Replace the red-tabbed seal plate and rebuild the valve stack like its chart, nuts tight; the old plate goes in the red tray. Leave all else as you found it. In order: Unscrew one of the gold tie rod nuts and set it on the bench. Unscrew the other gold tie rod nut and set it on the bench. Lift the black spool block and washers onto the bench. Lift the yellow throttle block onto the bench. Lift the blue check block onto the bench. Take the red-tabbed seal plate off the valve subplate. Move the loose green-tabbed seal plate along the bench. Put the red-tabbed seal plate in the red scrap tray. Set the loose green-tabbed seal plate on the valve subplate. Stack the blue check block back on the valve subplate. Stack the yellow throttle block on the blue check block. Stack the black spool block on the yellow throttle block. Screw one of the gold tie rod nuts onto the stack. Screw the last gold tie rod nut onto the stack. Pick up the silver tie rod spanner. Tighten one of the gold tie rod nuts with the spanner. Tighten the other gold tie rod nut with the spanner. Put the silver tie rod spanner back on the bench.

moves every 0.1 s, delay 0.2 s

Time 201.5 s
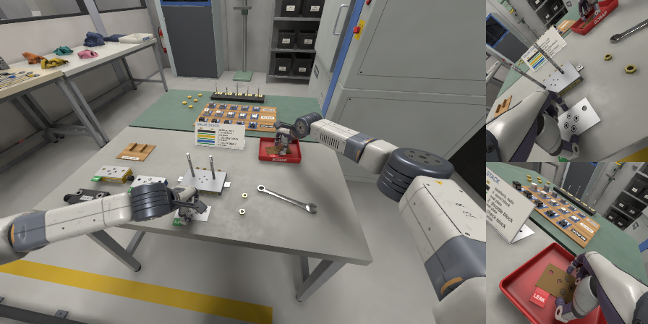C543 R544629415479598497488500599035t517513617i517579619m506545563r490543556l478542551e593569318 L462630335500600499487499401033t517487617i519421619m506455563r490457556l478458551e381579279 E498543

Rt499497500i499504499m500498507r500498506l501498505 Lt498503500i497496499m500502507r500502506l501502505
R500500500t498497500i499504499m500498508r500496505l501498504 Lm500501507r500501503
Ri499503499m500500505r500498505l501498506 Lt498502499i498497499m500500505r500503504l500500502
R500498500i499502499m500500504r500501503 L500499500t499499496i499503492m500499504r500501505l500500505
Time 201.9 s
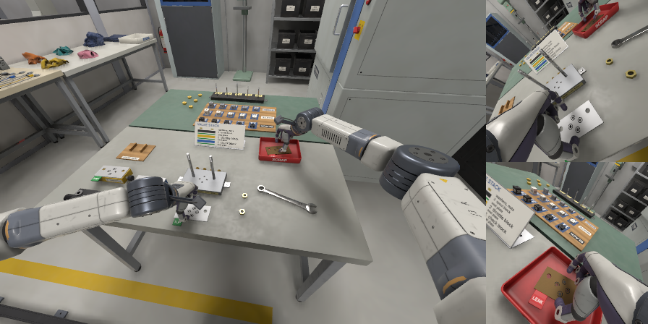C543 R544625415479598497488500599037t517511617i516582618m506544569r490542560l478540553e593568319 L462626335500600499487499401037t516490617i517418618m506457570r490458561l479461555e381578280 E498543

R499488498r500501503l500500504e504491500 L499493499500503500500t501492493i500505495e498492499
R498478496r500500502l500500502e507486499 L499488499501506501500t500491498i500508499m500500499r500499501l501500502
R496473489500501500500r500499502e514484495 L499487498501509502500t500499496i500502496m500500501r500500501l501500501
R493476479500502501500e520484493 L498490498501512503500t500500495i500501495
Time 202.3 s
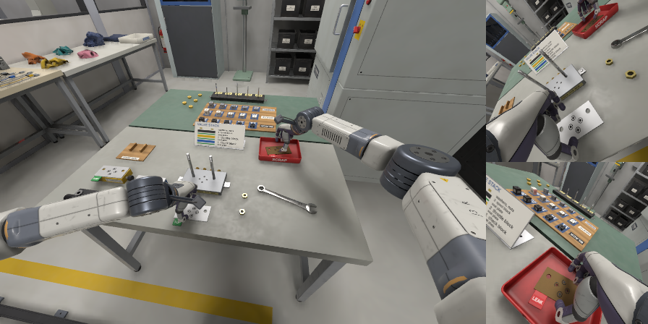C543 R544624415479598497488500599040t515509617i515584617m506543574r490542564l479539558e594567318 L462625335499600499485499401034t515488613i515420612m506456574r490460566l478461559e381577280 E498543

R489482469500503501500e526488487 L497494498501515503500m500500501
R485488460500504502500e527491485 L497498497501517503500t501498496i501502498
R482494454499504502500e524493486 L496499496501518504500t500497499i500502499r500500499
R482497451499504502500 L496500496502519504500t501487497i502512496m500500497r500500497l500500498
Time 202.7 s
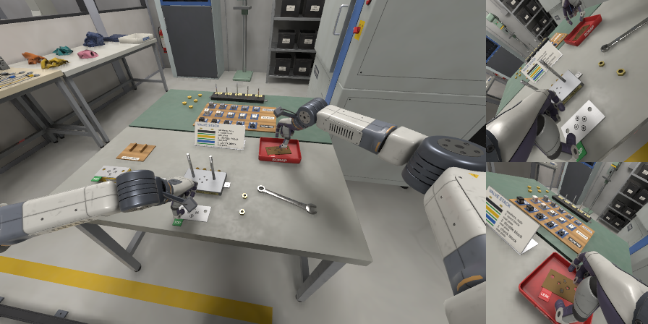C543 R540614405478598499491499600040t515509617i515585617m506543574r490541566l478539559e605560314 L461621334495600502465500406029t516484607i516423608m506456575r490460567l479461560e377572277 E498543

R481498449499505502500 L496500496502519503500t500496499i500504499m500500499r500500499l500500499
R481497449500505502500 L497499497502518503500t500501500i499498501m500500501l500500501
R480498449499505502500 L496499497502518503500t500506501i499494502m500500502r500500501l500500501
R480499449499505503500e506500495 L496499497503519503500m500500501r500500501
